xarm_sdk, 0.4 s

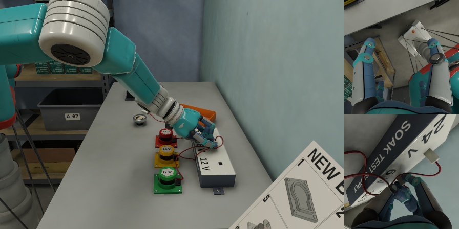R 592 -466 63, 67 -41 -62, 54 -29 79, 0, tips 0 24 80, 10 0 126, 0 -5 96, -13 0 126. L 276 87 254, 0 0 -100, 0 -100 0, 126, tips 0 73 123, 73 0 123, 0 -73 123, -73 0 123. Base. Camera 194 -931 441, 45 78 -44, 87 -49 1
right.set_servo_cartesian([592.3, -465.9, 62.6, 128.2, 1.6, 59.7])
right.set_gripper_position(0)
right.move_thumb(0.0, 23.8, 79.5)
right.move_index(10.3, 0.0, 125.5)
right.move_middle(0.0, -5.2, 96.2)
right.move_ring(-12.7, 0.0, 126.3)
left.set_servo_cartesian([276.2, 87.5, 253.8, 180.0, 0.0, 0.0])
left.set_gripper_position(850)
left.move_thumb(0.0, 72.7, 123.1)
left.move_index(72.8, 0.0, 123.1)
left.move_middle(0.0, -72.8, 123.1)
left.move_ring(-72.8, 0.0, 123.1)
base.move(0.0, 0.0, 0.0)

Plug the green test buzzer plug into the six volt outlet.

right.set_servo_cartesian([592.8, -465.9, 65.4, 128.5, 1.6, 59.7])
right.set_gripper_position(1)
right.move_thumb(0.0, 22.9, 83.8)
right.move_index(2.6, 0.0, 121.1)
right.move_middle(0.0, -10.8, 87.0)
right.move_ring(-3.8, 0.5, 122.3)
left.set_servo_cartesian([277.0, 87.1, 253.8, 180.0, 0.0, 0.0])
